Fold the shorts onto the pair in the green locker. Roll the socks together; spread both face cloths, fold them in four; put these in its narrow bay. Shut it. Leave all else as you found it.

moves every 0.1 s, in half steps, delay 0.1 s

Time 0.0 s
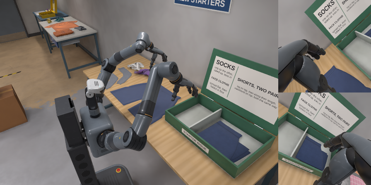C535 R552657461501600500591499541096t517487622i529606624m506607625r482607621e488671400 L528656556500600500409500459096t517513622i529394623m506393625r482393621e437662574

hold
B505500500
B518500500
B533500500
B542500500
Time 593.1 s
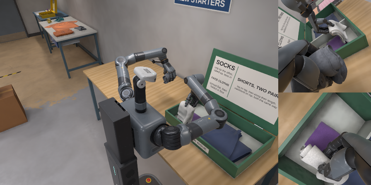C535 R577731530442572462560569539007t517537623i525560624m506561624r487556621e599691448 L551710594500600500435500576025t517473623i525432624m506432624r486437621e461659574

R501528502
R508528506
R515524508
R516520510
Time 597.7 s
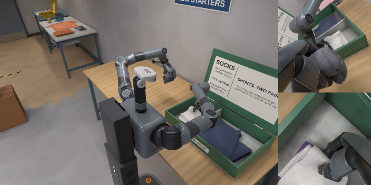C535 R598754544448578465565563543014t517533623i525563625m506564624r486561621e592699459 L551710594500600500435500576025t517473623i525432624m506432624r486437621e461659574

R505498503502500496500t500494500i500503500m500502500r500503500
R511500507503498495500t500492500i501507500m500506500r499507500
R515502508505500493500t500498500i500501500m500502500r500503500
R517500511506500492500t500494500i501506500m500507500r499508500
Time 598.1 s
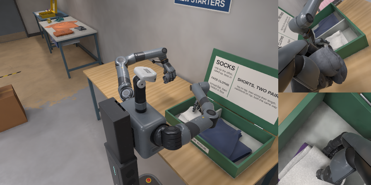C535 R599754545450580467567560544029t517524623i526570625m506569624r485569621e592699459 L551710594500600500435500576025t516473623i525432624m506432624r486437621e461659574

R519500513508500488500t500498500i500502500m500502500r500502500e503490503
R519494513508500488500t500493500i501507500m500507500r499507500
R516484510508500488500t500492500i501508500m500508500r499508500
R510472505510500487500
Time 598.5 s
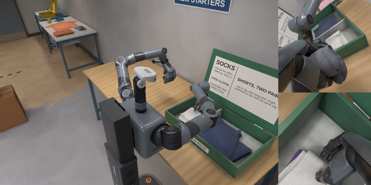C535 R604753548457586471571552547040t516518623i526575625m506575625r485576621e593697459 L551710594500600500435500576025t517473623i525432624m506432624r486437621e461659574

R504466502508500485500
R503474500505500490500
R500490500
hold
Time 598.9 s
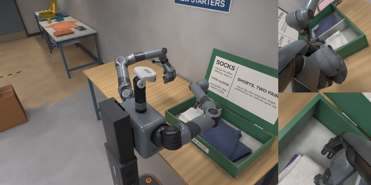C535 R605748548464590476575543550051t516513623i527580625m506581625r484581621e594694456 L551710594500600500435500576025t517473623i525432624m506432624r486437621e461659574

hold
hold
hold
R499482498503500497500
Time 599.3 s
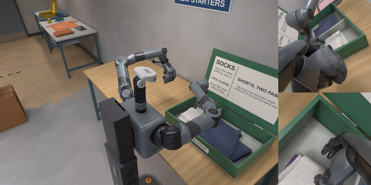C535 R605748548464590476575543550051t516513623i527580625m506581625r484581621e594695456 L551710594500600500435500576025t517473623i525432624m506432624r486437621e461659574

R498464494505498493500
R497444490509496489500
R497432484511496488500
R499428477510494487500
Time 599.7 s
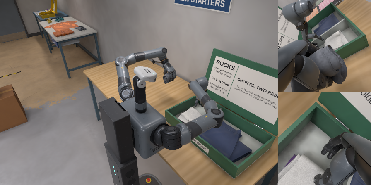C535 R604737547471594481577535554051t516513623i527580625m506581625r484581621e598691451 L551710594500600500435500576025t517473623i525432624m506432624r486437621e461659574

R503432469510494487500e521468453
R508440459508492491500e520470449
R513448450506492492500
R518456443505492493500
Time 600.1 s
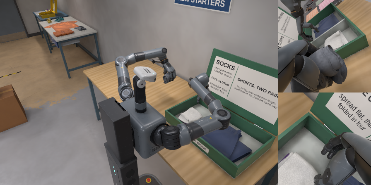C535 R606725538480597485576525560051t516513623i527580625m506581625r484581621e602685439 L551710594500600500435500576025t517473623i525432624m506432624r486437621e461660574

R522456442506492492500
R524464438505492493500
R522466437505492493500
R521468435505492493500
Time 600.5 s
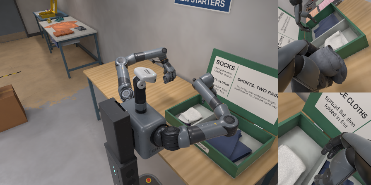C535 R611716525487598489574517565051t516513623i527580625m506581625r484581621e605683424 L551710594500600500435500576025t516473623i525432624m506432624r486437621e461660574

R521468435505492493500
R520472434506492495500e497484422
R520472434506490495500e493486420
R518474432506490495500e488492421
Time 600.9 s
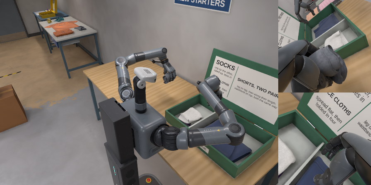C535 R615710511492599493570510571051t516513623i527580625m506581625r484581621e604681408 L551710594500600500435500576025t517473623i525432624m506432624r486437621e461660574

R517476430505490496500e484492425
R517476430505490496500e478490424
R517478430506490495500e471488422
R516482429506490495500e464486420
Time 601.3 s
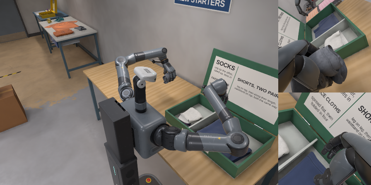C535 R619705497497600497565505576051t516513623i527580625m506581625r484581621e599679391 L551710594500600500435500576025t516473623i525432624m506432624r486437621e461659574

R516482432506490495500
R512488446505492496500
R507494465
R506498479500498500500
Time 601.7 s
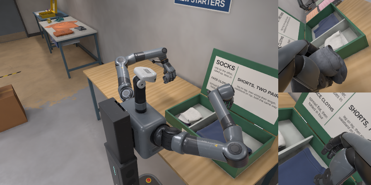C535 R622703485500600500561500580051t516513623i527580625m506581625r484581621e592676378 L551709594500600500435500576025t517473623i525432624m506432624r486437621e461659574

R502498487500498500500
R502498493
hold
hold
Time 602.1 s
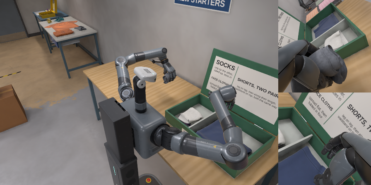C535 R622702483500600500560500580051t516513623i527580625m506581625r484581621e591675376 L551710594500600500435500576025t517473623i525432624m506432624r486437621e461659574

hold
L510500494
L522500486
L539500478
L548500473
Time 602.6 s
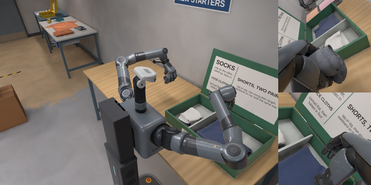C535 R622702483500600500560500580051t516513623i527580625m506581625r484581621e591675376 L554710592500600500435500576025t517473623i525432624m506432624r486437621e464659574

L552502469
L552504469500498500500e538488499
L551504470e540488498
L551504470e540492498
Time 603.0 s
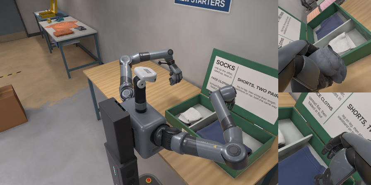C535 R622702483500600500560500580051t516513623i527580625m506581625r484581621e591675376 L566710585499600500434500575025t516473623i525432624m506432624r486437621e472657574

L551506470e540494498
L551506470e540496498
L551506470e540506500
L551508470e538512502
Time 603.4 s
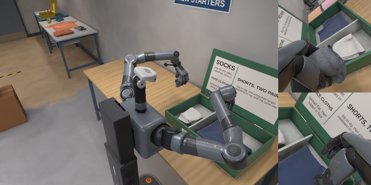C535 R622703483500600500560500580051t516513623i527580625m506581625r484581621e591675376 L577712579500600500434500575025t516473623i525432624m506432624r486437621e481656573

L551508470500498500500
L551508470
L551510470e541512496
L551510470e541516496
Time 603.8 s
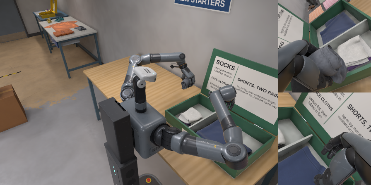C535 R622703483500600500560500580051t516513623i527580625m506581625r484581621e591675376 L588714573499600500433500575025t516473623i525432624m506432624r486437621e490658573

L551514470
L549516471502498499500
L549518471
L549520471
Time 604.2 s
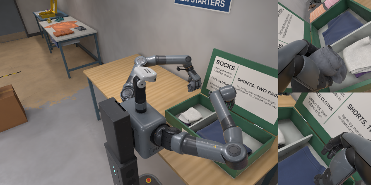C535 R622703483500600500560500580051t516513623i527580625m506581625r484581621e591675376 L598717566499600500433499574025t516473623i525432624m506432624r486437621e500661571

L548522473
L546524474e543510482
L543530474e541510481
L539534475
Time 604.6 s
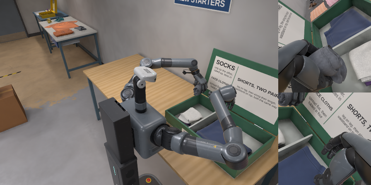C535 R622702483500600500560500580051t516513623i527580625m506581625r484581621e591675376 L609722560499600500433499574025t516473623i525432624m506432624r486437621e510664567

L532544479499498498500
L525548484
L519554489
L512556490502500499500
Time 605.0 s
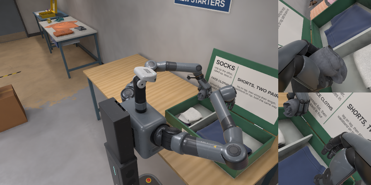C535 R622703483500600500560500580051t516513623i527580625m506581625r484581621e591675376 L615731556500600500432500574025t516473623i525432624m506432624r486437621e516669565

L508558494e515518496
L506560495
L503558497
L500556500
